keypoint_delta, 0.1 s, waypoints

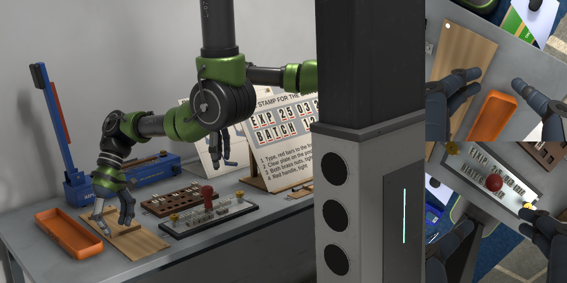R -20 431 1315, 0 100 0, 24 0 97, 60, tips 0 -39 146, 12 38 147, -12 38 147. L -284 516 1132, 1 100 0, -57 0 -82, 40, tips 0 29 146, 12 -27 146, -12 -28 147. Base. Camera 605, -2 28 96, 100 9 0

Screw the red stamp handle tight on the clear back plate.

done
